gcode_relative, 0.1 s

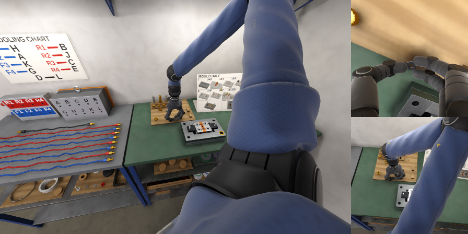R 597 -514 24, 0 1 -100, -20 -98 -1, 10, tips 0 -16 157, 15 17 159, -15 17 160. Base. Head -44 40. Camera 117 -67 609, 55 -52 -65, -69 -72 0

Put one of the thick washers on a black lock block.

G91 G1 X-0.4 Y0.3 Z2.2 A0.0 B0.0 C0.0 S0.0
